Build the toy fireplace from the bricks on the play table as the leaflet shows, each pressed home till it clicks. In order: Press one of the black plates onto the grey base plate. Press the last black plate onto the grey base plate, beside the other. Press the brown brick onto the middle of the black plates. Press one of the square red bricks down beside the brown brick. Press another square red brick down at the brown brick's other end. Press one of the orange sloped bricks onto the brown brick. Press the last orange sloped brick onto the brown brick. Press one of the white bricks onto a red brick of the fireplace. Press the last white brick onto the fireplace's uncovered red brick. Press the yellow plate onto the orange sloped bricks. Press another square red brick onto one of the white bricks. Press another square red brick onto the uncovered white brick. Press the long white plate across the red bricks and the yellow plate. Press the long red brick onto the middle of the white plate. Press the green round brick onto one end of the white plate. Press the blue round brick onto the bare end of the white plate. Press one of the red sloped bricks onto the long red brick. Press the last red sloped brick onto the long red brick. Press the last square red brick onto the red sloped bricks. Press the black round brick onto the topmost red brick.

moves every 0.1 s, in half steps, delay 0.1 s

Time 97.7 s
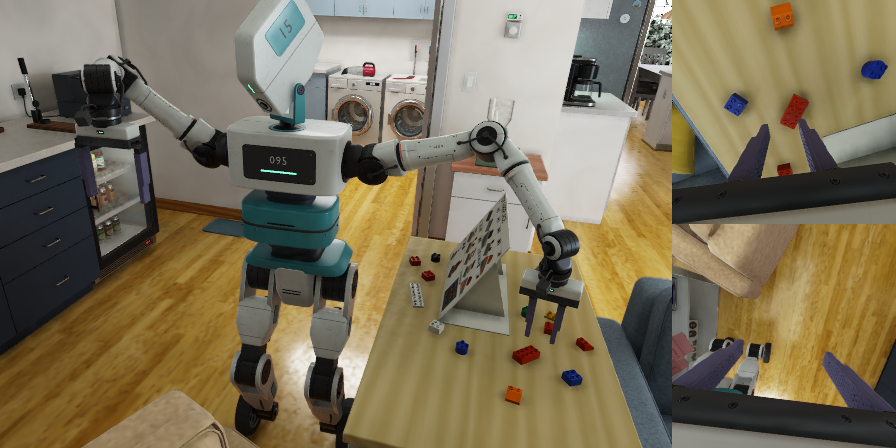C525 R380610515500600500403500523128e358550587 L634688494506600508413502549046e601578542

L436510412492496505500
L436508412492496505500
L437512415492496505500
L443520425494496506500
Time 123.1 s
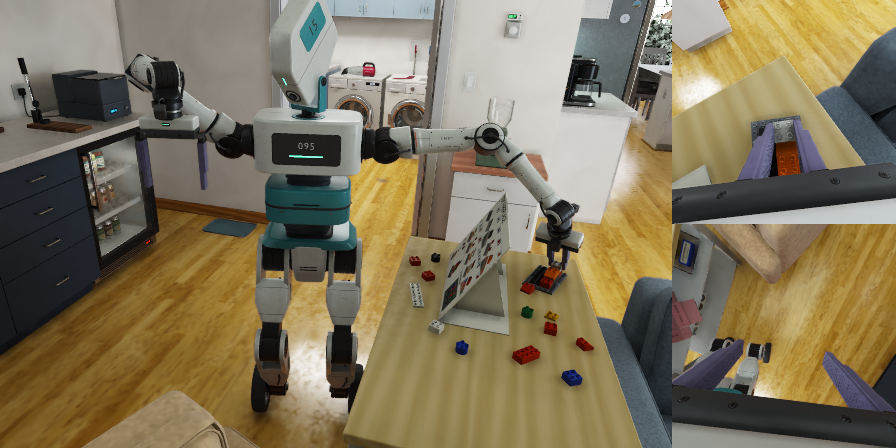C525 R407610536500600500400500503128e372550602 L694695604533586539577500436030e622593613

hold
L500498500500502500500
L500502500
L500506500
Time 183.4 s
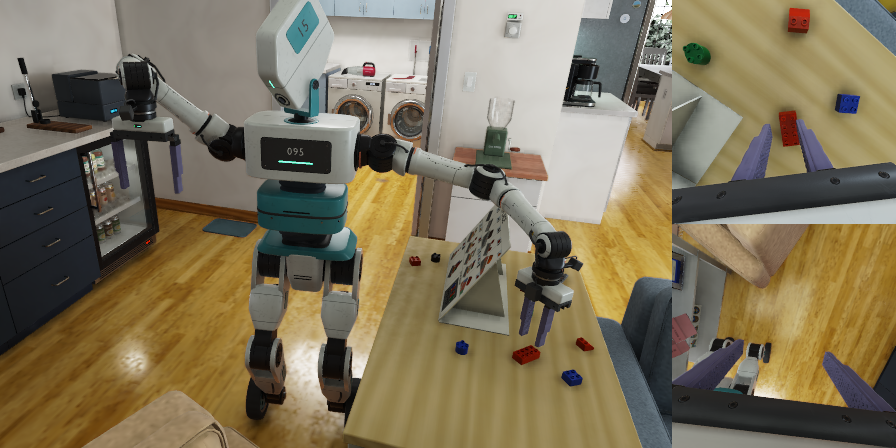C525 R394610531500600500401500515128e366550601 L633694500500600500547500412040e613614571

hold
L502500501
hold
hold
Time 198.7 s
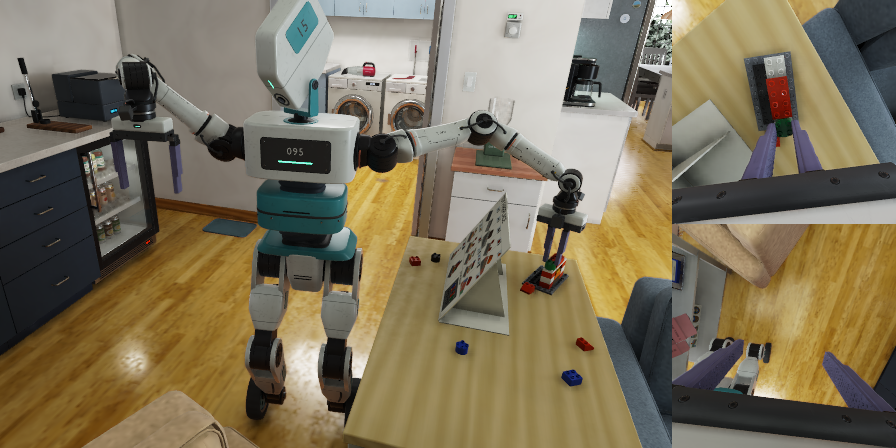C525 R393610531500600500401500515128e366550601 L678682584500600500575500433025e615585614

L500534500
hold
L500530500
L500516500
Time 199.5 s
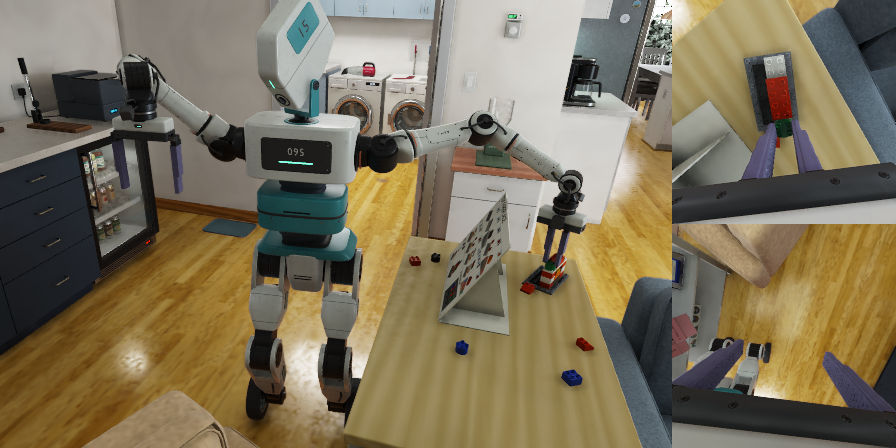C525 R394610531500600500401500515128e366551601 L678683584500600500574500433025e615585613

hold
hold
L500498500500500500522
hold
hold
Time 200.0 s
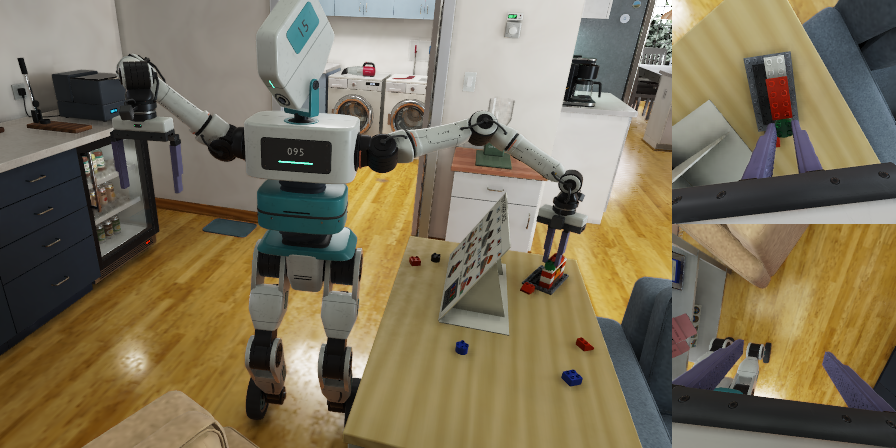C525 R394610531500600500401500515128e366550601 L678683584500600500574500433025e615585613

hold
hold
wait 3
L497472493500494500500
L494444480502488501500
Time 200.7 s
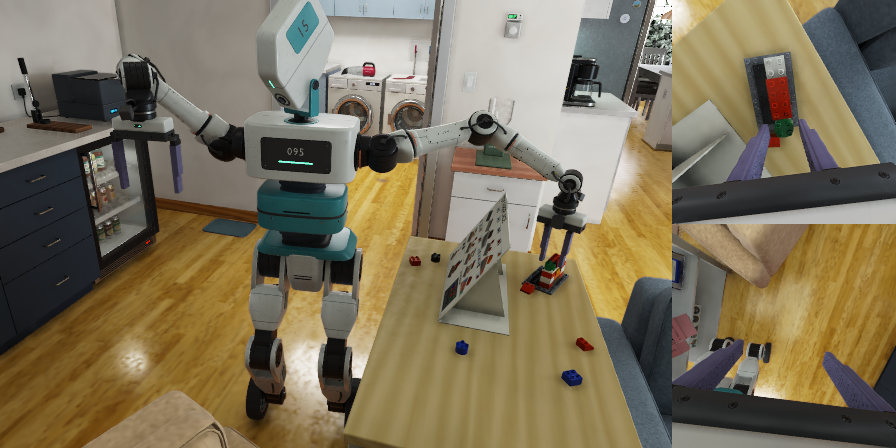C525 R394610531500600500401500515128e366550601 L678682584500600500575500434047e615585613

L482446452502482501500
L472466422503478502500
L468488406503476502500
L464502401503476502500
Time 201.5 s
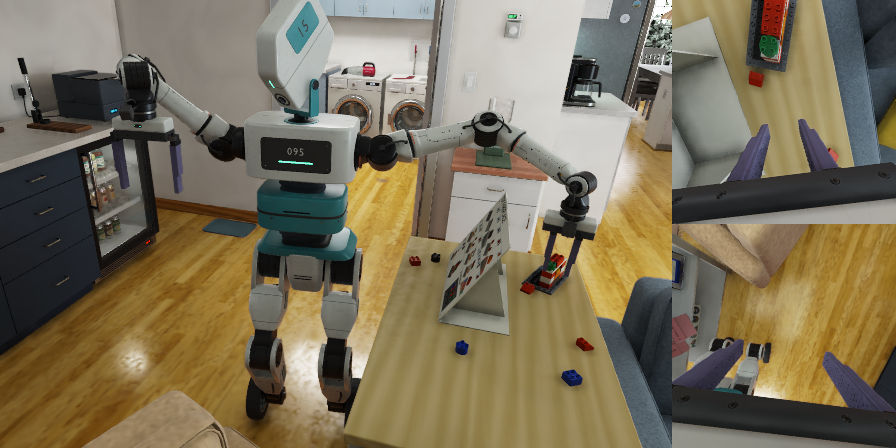C525 R394610531500600500401500515128e366550601 L663673547498600505593504464047e617584597

L455508405502476501500
L452508405503476499500
L450508406503474499500
L446510408503474499500
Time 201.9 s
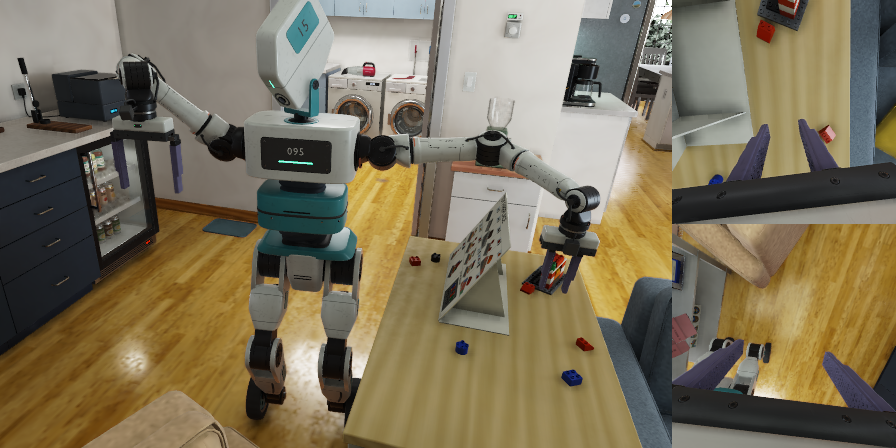C525 R394610531500600500401500515128e366550601 L654674529497600507598505480047e618593589

L443510414503476499500
L436512417503476499500
L428512421504476498500
L424514428505476499500
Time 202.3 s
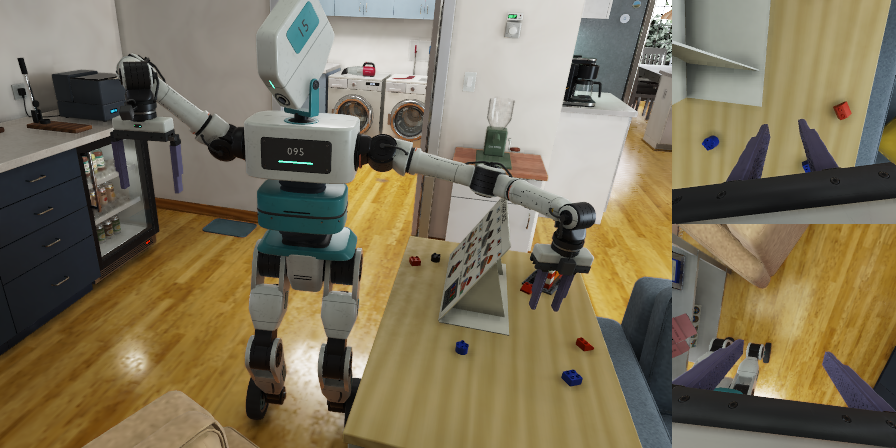C525 R394610531500600500401500515128e366550601 L640677510495599509600505499047e614613575

L417516440505476499500
L411518450503476499500
L405520468503476499500
L399522485505476499500
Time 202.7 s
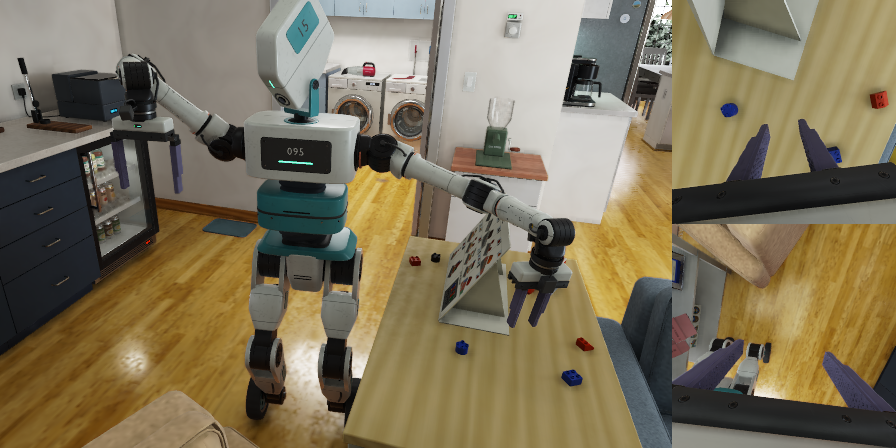C525 R394610531500600500401500515128e366550601 L621681498494599511598504518047e608620563

L396522505505476499500
L399526520504476500500
L414536530504476500500
L428546529504476500500
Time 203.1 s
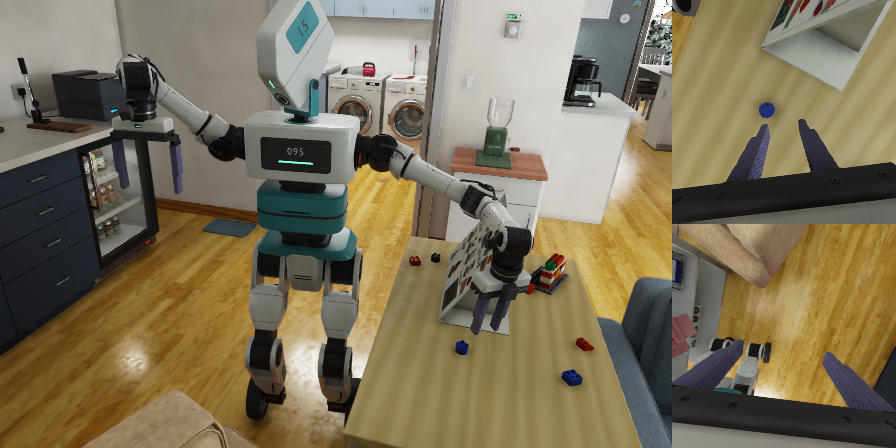C525 R394610531500600500401500515128e366550601 L599686500493599514594501535047e607625565

L455548520503482499500
L480542509502488501500
L493526503502494501500
hold
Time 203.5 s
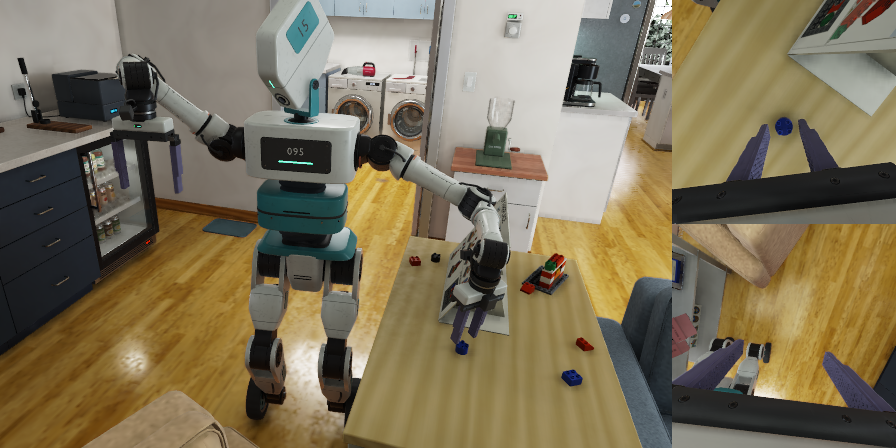C525 R394610531500600500401500515128e366550601 L591696504492599515589500546047e607628568

hold
hold
L503518499
L501536498500500500491
L498536499
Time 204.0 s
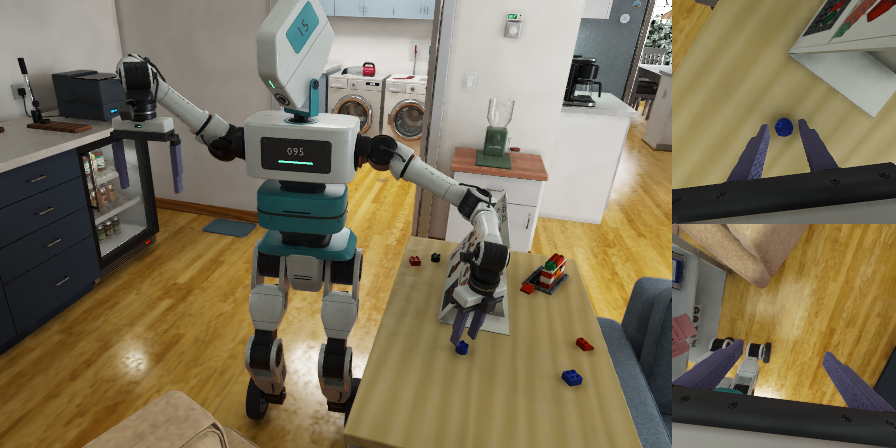C525 R394610531500600500401500515128e366550601 L591697504492599515589500547047e607629568

L500524500
hold
L500502500
L500500500500500500462
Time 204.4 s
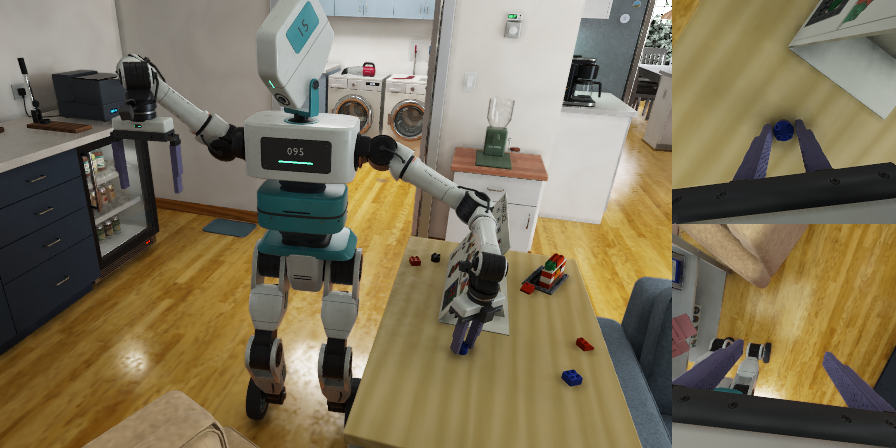C525 R394610531500600500401500515128e366550601 L591703503492598515589500547038e606631567

hold
hold
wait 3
L508468498500504500500
L521436496498510499500
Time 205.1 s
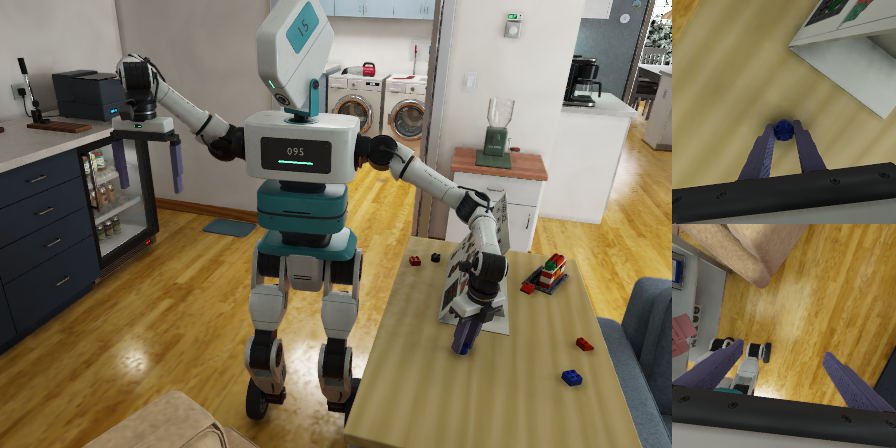C525 R394610531500600500401500515128e366550601 L591703503492598515588500547030e606631567

L551430489497518501500
L579444485499522502500
L599458488500522500500
L605470496498522499500
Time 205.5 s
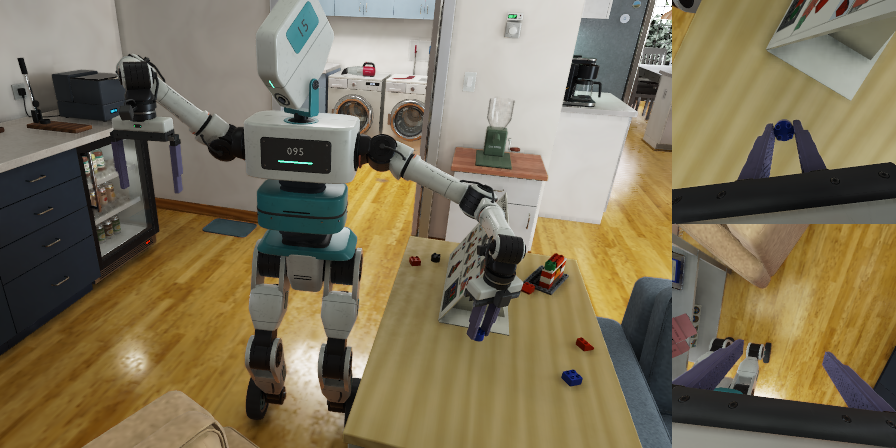C525 R394610531500600500401500515128e366550601 L602690501493599515593501536030e607625566

L606474511497522498500
L607474525498524496500
L602474536499524497500
L596478549500524500500
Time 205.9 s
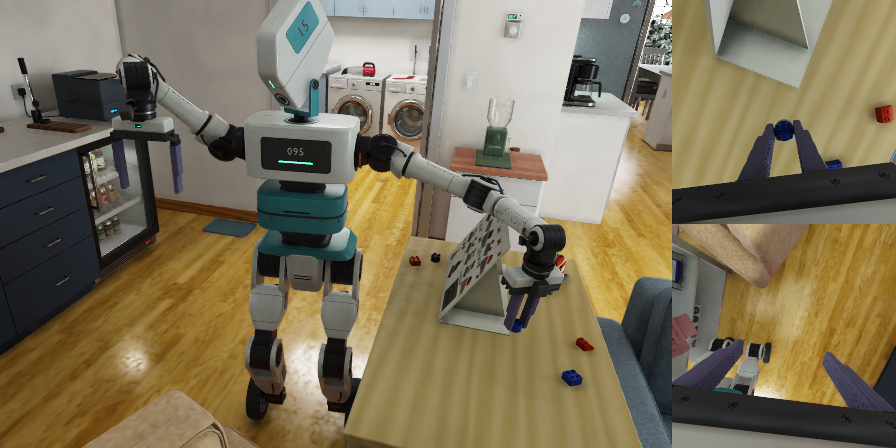C525 R394610531500600500401500515128e366550601 L625683503496599515598501519030e609620566

L592480561498524499500
L587480569498522499500
L579482578500522500500
L574484582501522498500
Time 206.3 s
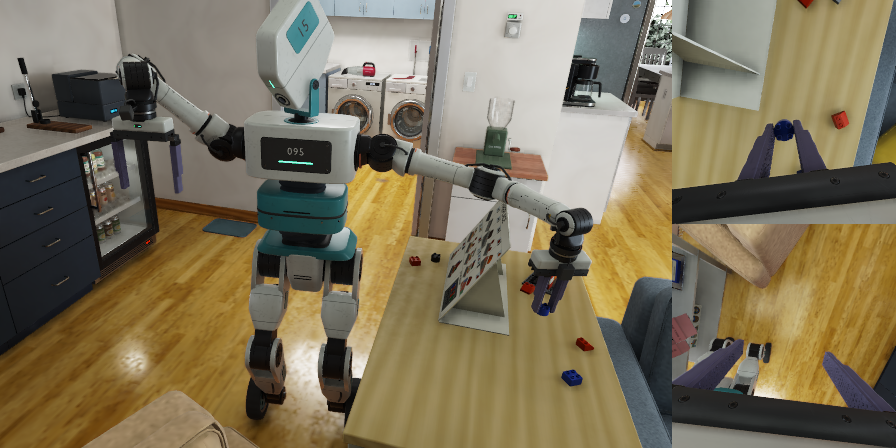C525 R394610531500600500401500515128e366550601 L645679516499599514600501502030e614613574

L569484587501524498500
L564484588500524500500
L563484590500522500500
L559486592500522500500
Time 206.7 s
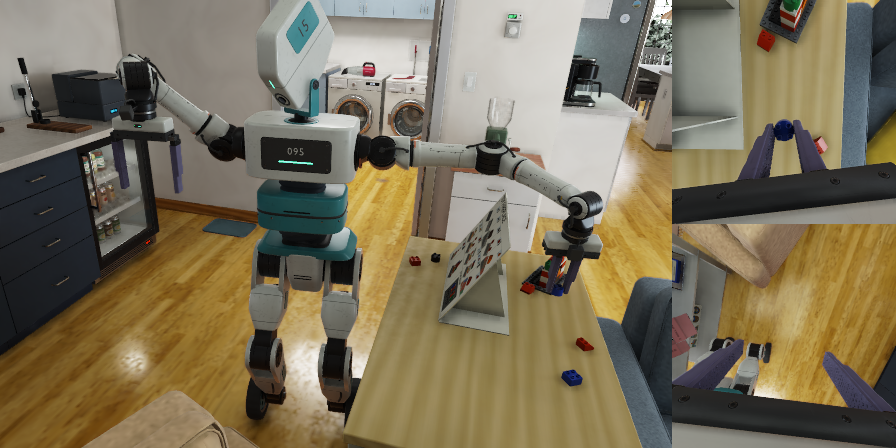C525 R394610531500600500401500515128e366550601 L661675535503599515599500484030e618597586

L554488596500522500500
L553488598500522500500
L550490598500524500500
L549490600503524499500
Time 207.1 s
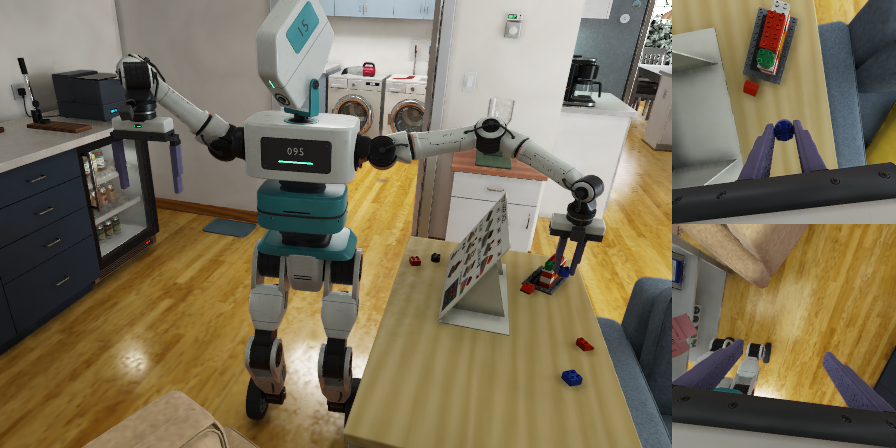C525 R394610531500600500401500515128e366550601 L674672556505599513595500467030e617584595

L545490603503522499500
L544492601503522499500
L543492603503524499500e499504539
L543494603503524499500
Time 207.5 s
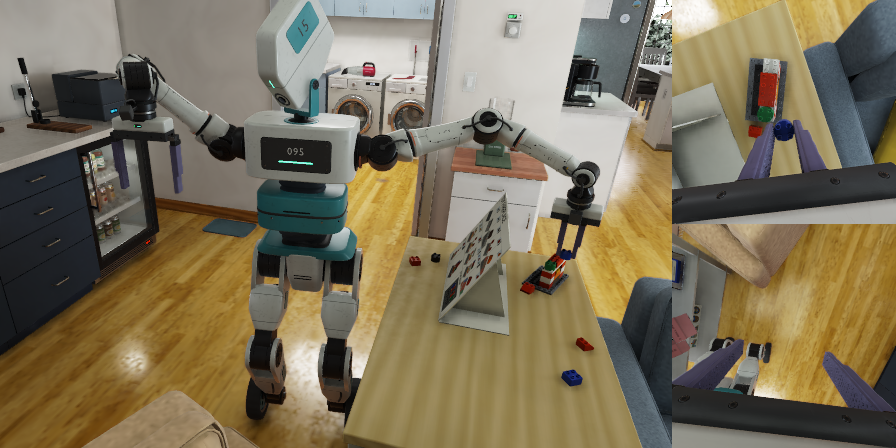C525 R394610531500600500401500515128e366550601 L684671578508599513587500451030e616580603

L539508597503522499500
L534520586503520499500
L521534555503516499500
L510538525504512498500
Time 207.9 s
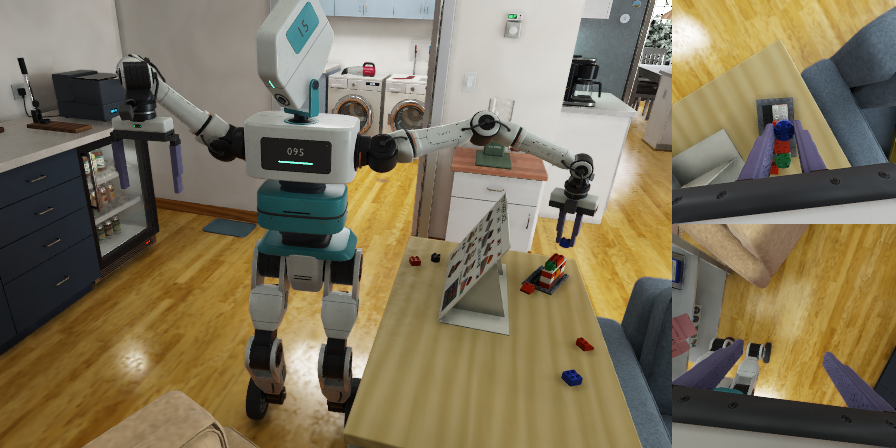C525 R394610531500600500401500515128e366550601 L693672599510599512578500437030e616585610

L504526505
hold
hold
hold
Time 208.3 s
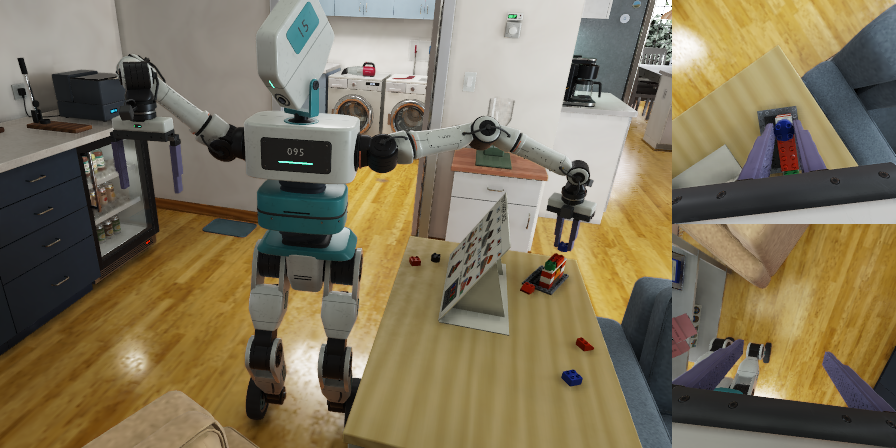C525 R394610531500600500401500515128e366550601 L694677602512598513575500433030e617587610

L499512502
L499526502
L500530500
L501526498
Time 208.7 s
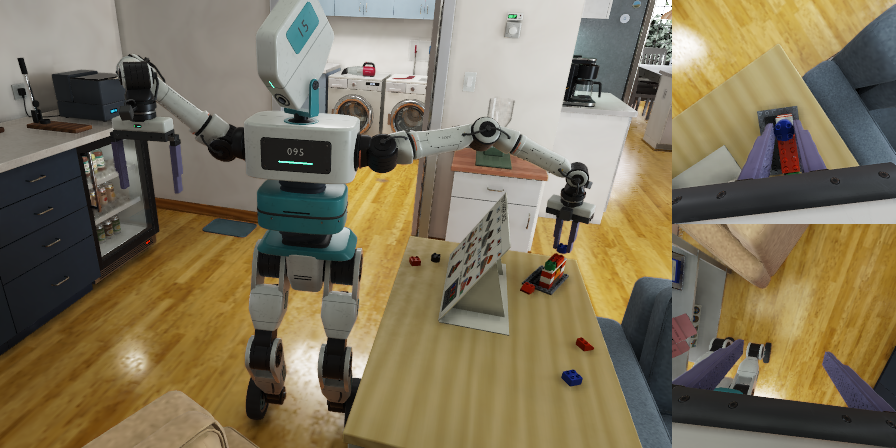C525 R394610531500600500401500515128e366550601 L694681602512598513575500433030e617590609

L499520497
L500512500
L499506502
hold
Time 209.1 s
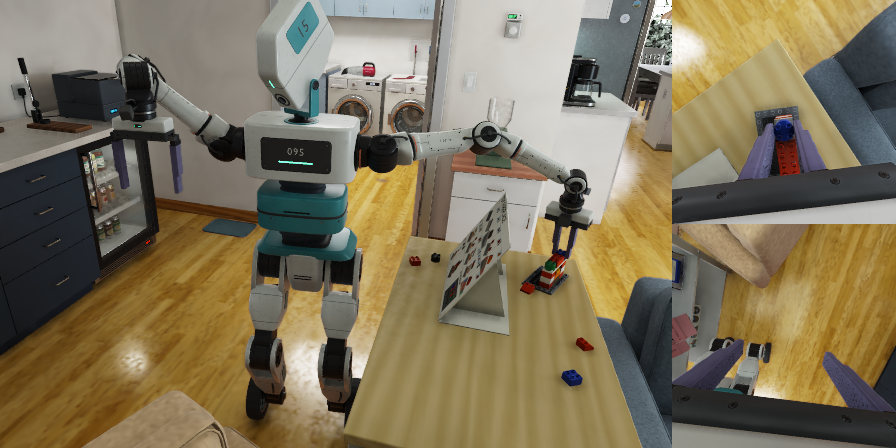C525 R394610531500600500401500515128e366550601 L694685602512598513575500433030e617591609

hold
L500514500
L500524500
L500528500500502500500
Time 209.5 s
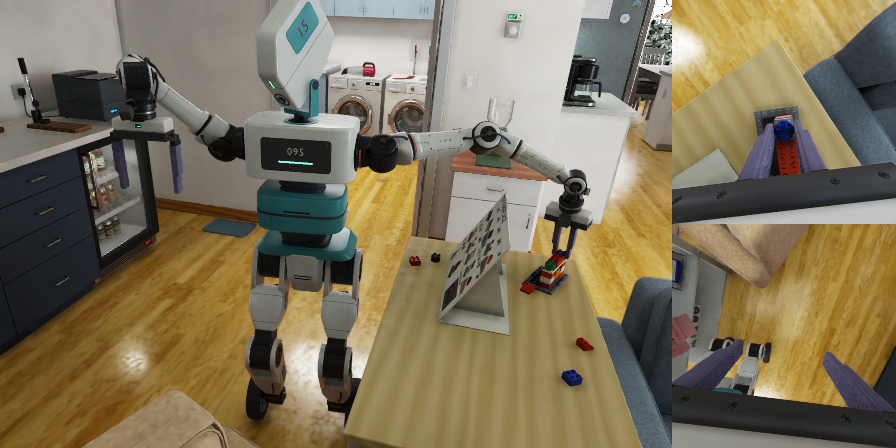C525 R393610531500600500401500515128e366550601 L694685602512598513575500434030e618591609

L498528499
hold
L498526499
L498512499
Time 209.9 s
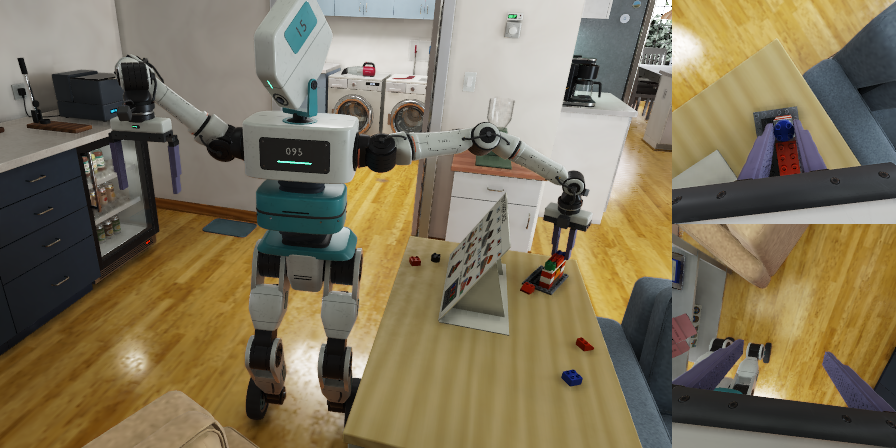C525 R393610531500600500401500515128e366550601 L694686602513598513575499433030e618592608

L498500499
L498496499
hold
hold
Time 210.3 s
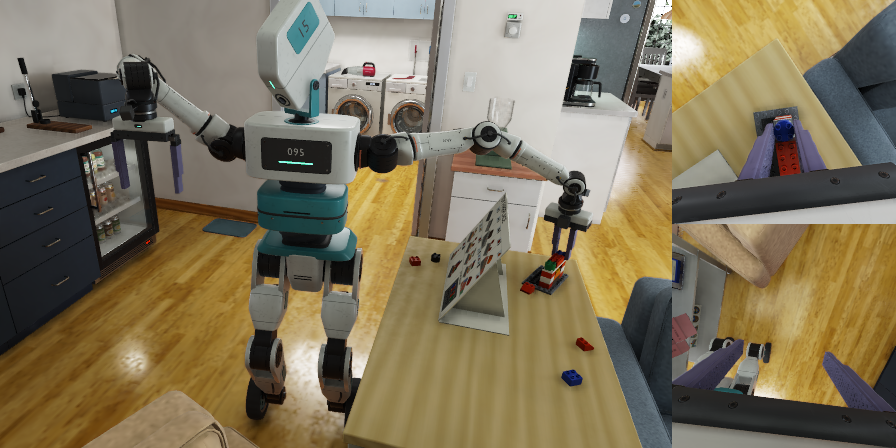C525 R394610531500600500401500515128e366551601 L694686602512598513574500433030e617591609

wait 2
L500500500500500500516
hold
L500500500
hold
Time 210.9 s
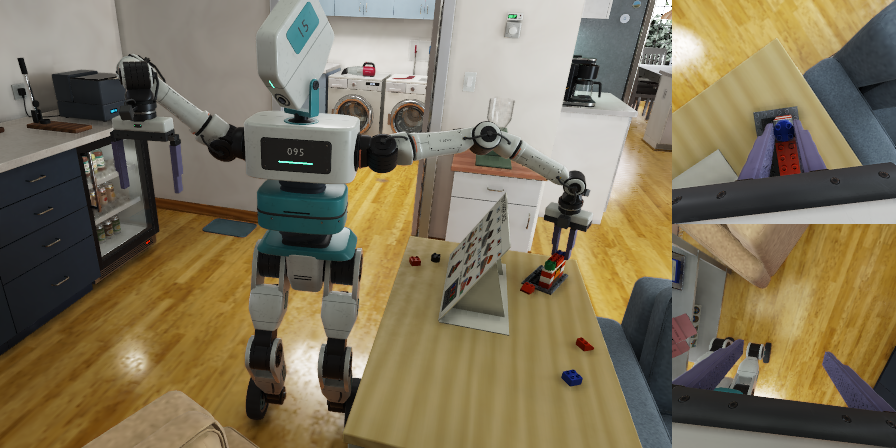C525 R394610531500600500401500515128e366550601 L694686602512598513574500433030e617591609

hold
hold
hold
Le502508508
Le501514517
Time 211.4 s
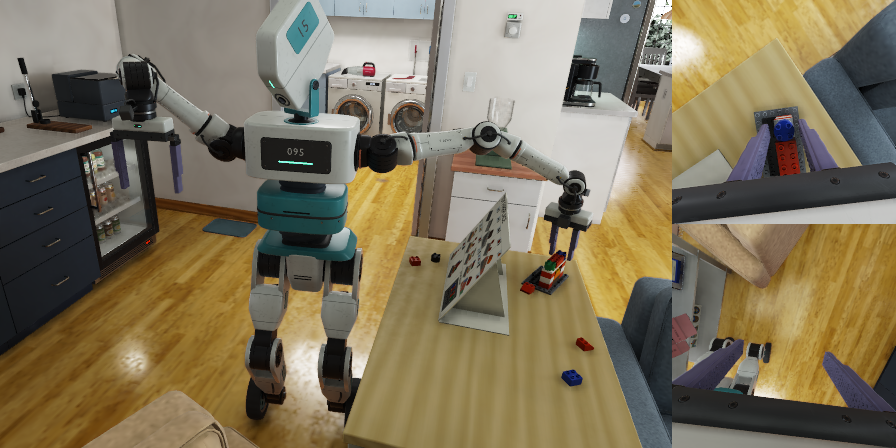C525 R394610531500600500401500515128e366550601 L694686602512598513574500433046e617591609

Le501518522
Le499518521
Le500522519
Le497522520
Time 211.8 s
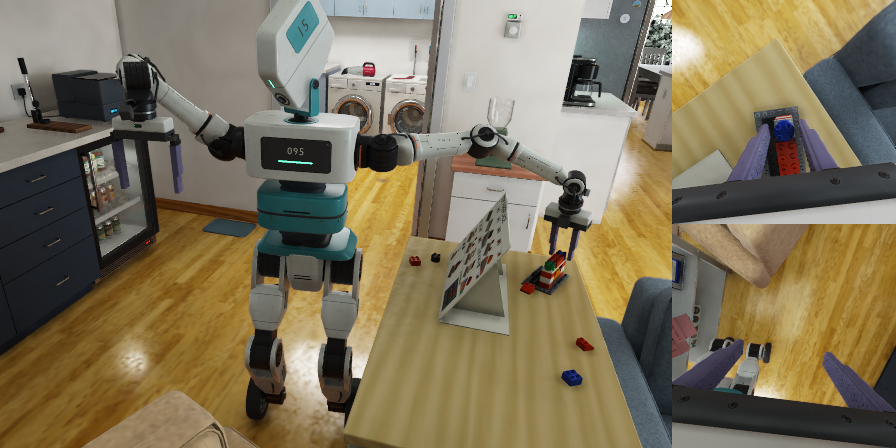C525 R394610531500600500401500515128e366550601 L694686602512598513574500433046e617595613

Le499524518
Le498524515
Le500530512
Le499528509
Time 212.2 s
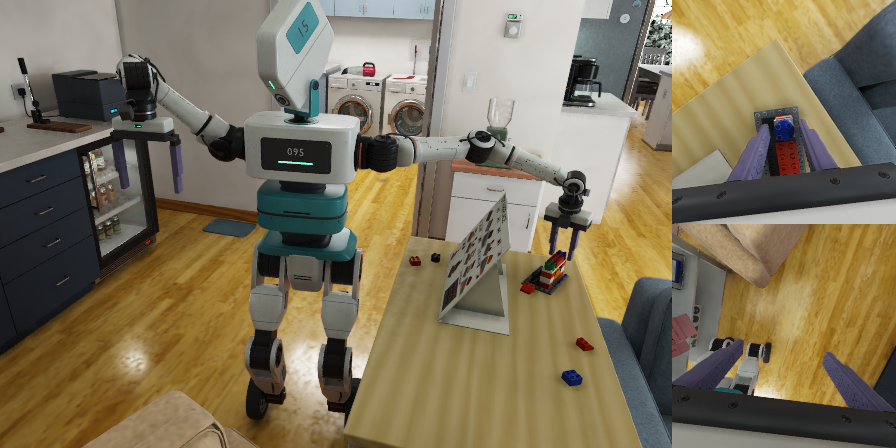C525 R394610531500600500401500515128e366551601 L694686602512598513574500433046e617600617

Le500518504
Le500518504
Le500518504
Le500518504
Le500518504
Le500518504
Le500516504
L500490500
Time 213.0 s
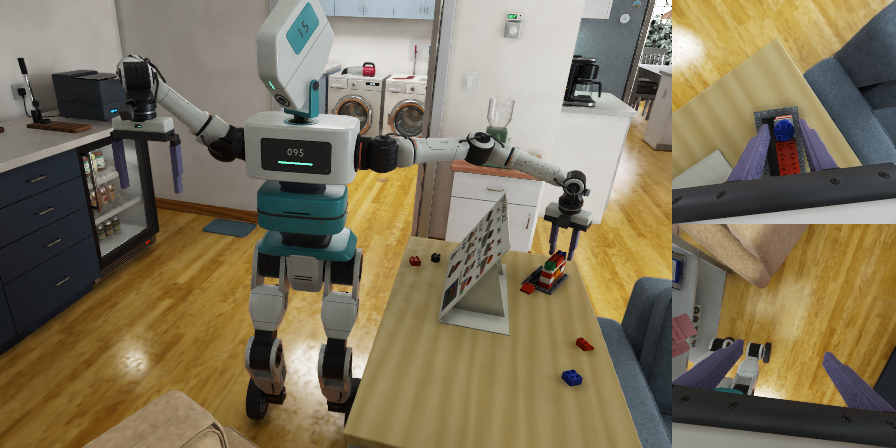C525 R394610531500600500401500515128e366551601 L694686602512598513574500433046e617601617

L499462497
L501438491500502500500
L505424473500508496500
L507440450502514492500
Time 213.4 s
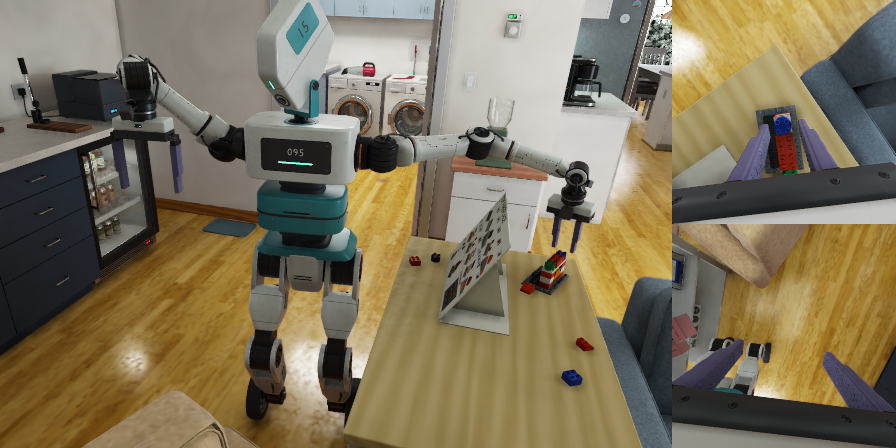C525 R394610531500600500401500515128e367551601 L694676601513598513573499432046e616597618

L508490430503516490500
L508536414502516492500
L504552409504516493500
L495548408503516490500e510518457
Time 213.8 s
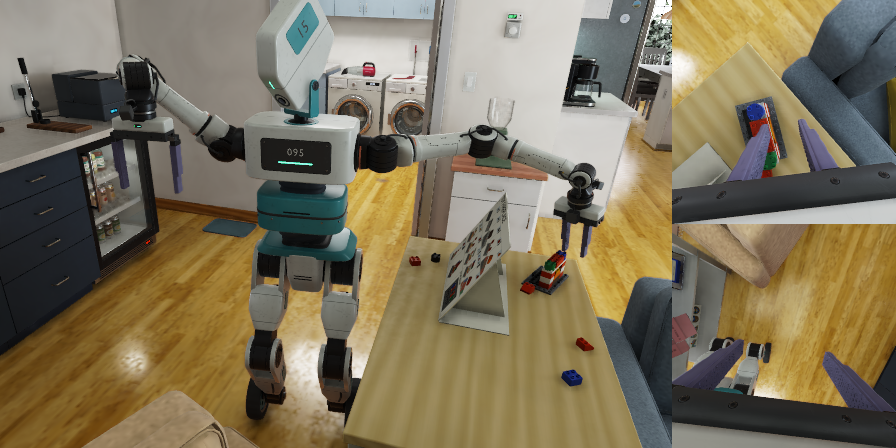C525 R394610531500600500401500515128e366551601 L696676584521597513564497424046e617595613

L487538406503516490500e504516463
L484528404503516490500e505514456
L479522400505516491500e504516451
L474516400505516491500
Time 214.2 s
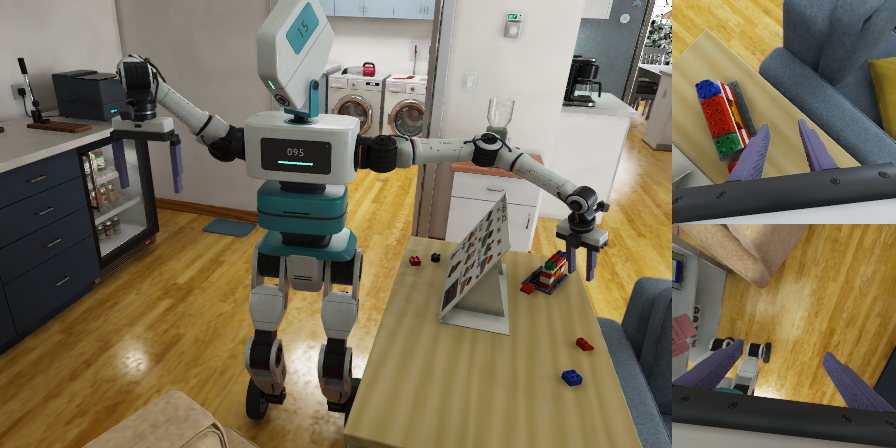C525 R394610531500600500401500515128e366551601 L692683563529595513554495416046e619598603

L473512402505516491500
L470508402505516491500
L470506402505514491500
L469506401505514491500
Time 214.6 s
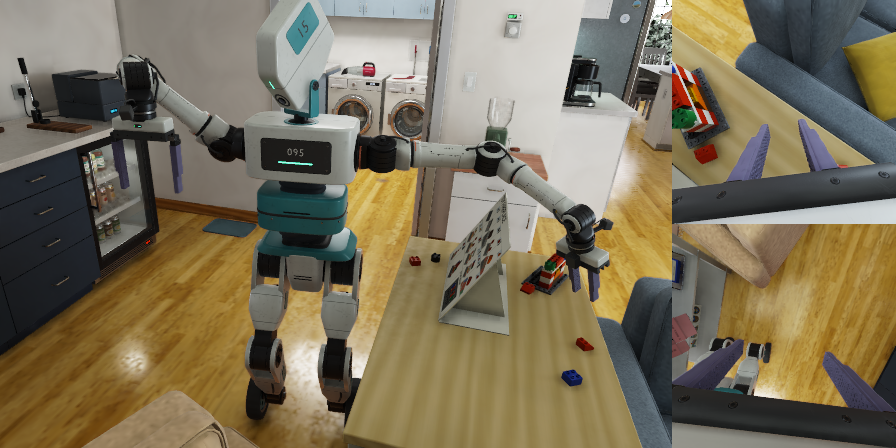C525 R394610531500600500401500515128e366551601 L686686542536592514544496410046e618602592

L469508401505516491500
L469514404507516492500
L474522409507514492500
L477530423505512491500
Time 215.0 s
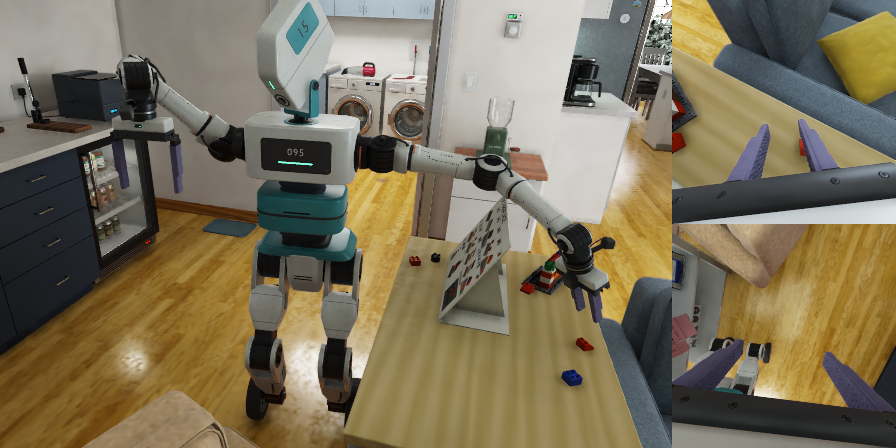C525 R394610531500600500401500515128e366551601 L679688520543589514533498406046e615607576

L484536450504510493500
L493532477503506495500
L498516492
L499504497500502500500
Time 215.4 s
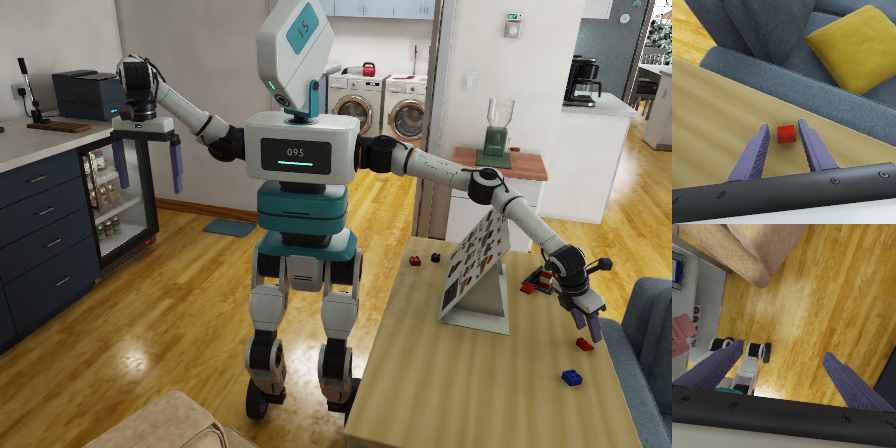C525 R394610531500600500401500515128e366551601 L676695511548587514528500404046e610613564

hold
hold
L502520501
L503538499498500499491
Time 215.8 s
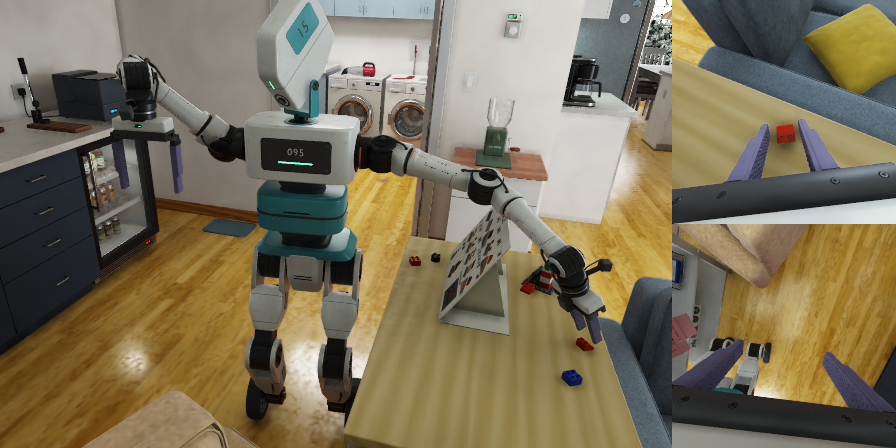C525 R394610531500600500401500515128e366551601 L676696511548587513527500404046e609613564

L501536498
L500522500
L500510500
hold
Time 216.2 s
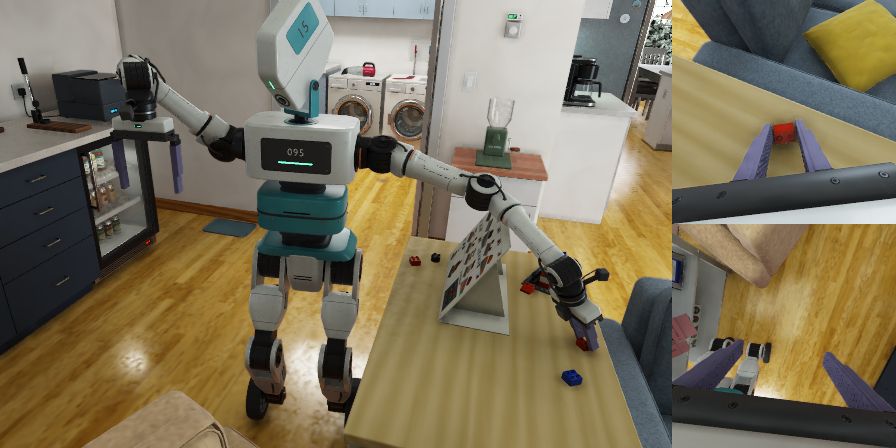C525 R394610531500600500401500515128e366551601 L677702511548587513527499404037e608617562

L500500500
L500500500500500500463
hold
L500500500
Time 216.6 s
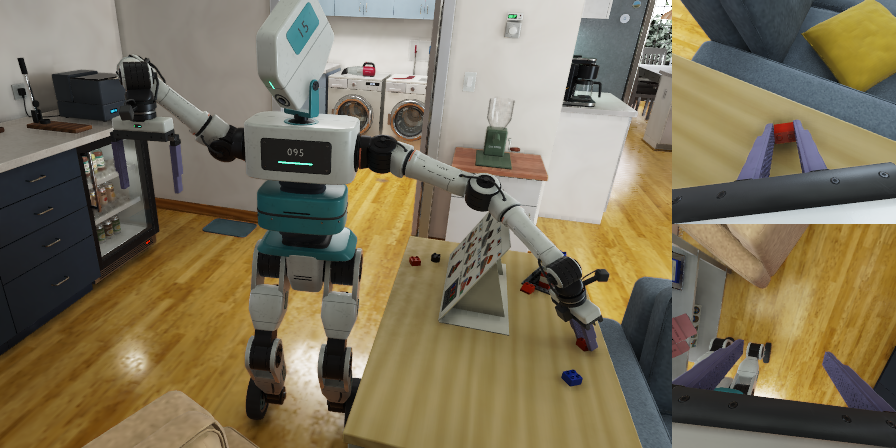C525 R394610531500600500401500515128e366551601 L677703511548587513527499404031e608617562

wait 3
L503478518500496500500
L506458541499492502500
L511448567499486502500
L511450586499482502500
